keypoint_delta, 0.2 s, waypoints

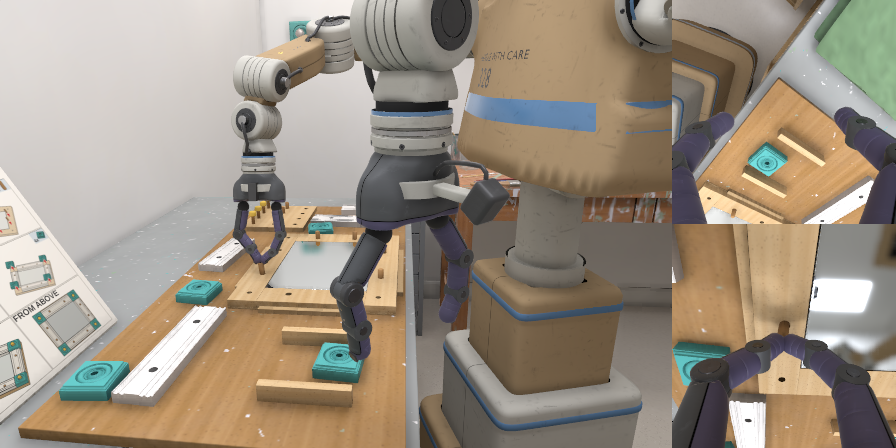R -143 308 790, -2 99 -15, 99 0 -14, 0, tips 0 -7 146, 0 6 146. L 54 203 355, 0 100 0, -84 0 -54, 80, tips 0 48 146, 0 -48 146. Base. Camera 374, -1 30 95, 100 3 0

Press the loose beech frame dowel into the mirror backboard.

R500510500501500501501500501t500505498i500492497 L500500500496500498504500502t500500500i500500500
